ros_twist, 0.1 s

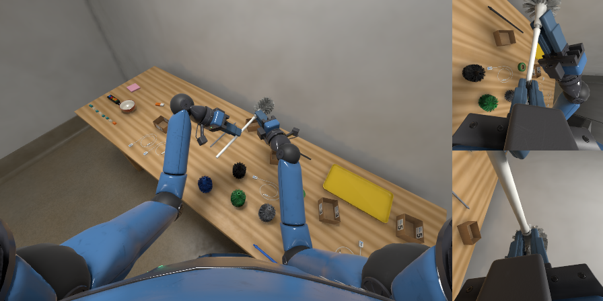R 645 -136 1190, 94 31 -13, 8 16 98, 15. L 554 -40 1191, 2 -80 -60, -46 -54 70, 9. Base. Head 0 55. Camera 103 0 1716, 57 0 -82, 0 -100 0

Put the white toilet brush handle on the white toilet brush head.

right_twist: {linear: {x: 0.000, y: 0.000, z: 0.000}, angular: {x: 0.00, y: 0.00, z: 0.00}}
right_gripper: {position: 0.000}
left_twist: {linear: {x: -0.005, y: -0.007, z: 0.006}, angular: {x: 0.78, y: -0.60, z: 0.04}}
left_gripper: {position: 0.000}
cmd_vel: {linear: {x: 0.000, y: 0.000}, angular: {z: 0.00}}
head: {pan: 0.00, tilt: 0.00}
